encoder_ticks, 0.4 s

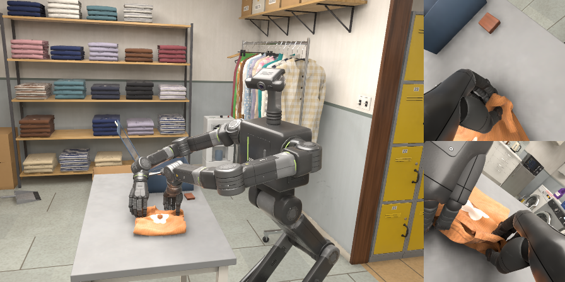R joints 55 53 -61 88 107 -49 -52, 514 -200 18, 8 23 -97, 40 89 24, 7, tips 16 37 123, 21 58 125, 4 60 125, -13 56 122, -28 57 109. L joints 86 -2 -99 78 97 -60 -32, 383 -145 16, 8 24 -97, 32 91 25, 7, tips 16 -39 121, 21 -60 124, 4 -62 124, -12 -60 122, -28 -61 109. Torso joints 274. Base. Camera 982 1107 713, -50 -83 -26, -86 51 4
2674,2648,1358,3044,3261,1486,1461,7,16,37,123,21,58,125,4,60,125,-13,56,122,-28,57,109,3025,2026,919,2938,3148,1361,1682,7,16,-39,121,21,-60,124,4,-62,124,-12,-60,122,-28,-61,109,274,0,0,2048

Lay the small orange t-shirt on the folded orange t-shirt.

2671,2645,1359,3040,3263,1488,1457,0,15,37,123,21,54,124,4,59,125,-13,54,122,-28,56,109,3026,2026,916,2938,3147,1357,1683,0,16,-46,120,20,-53,123,5,-56,124,-12,-56,121,-28,-58,109,273,0,0,2048
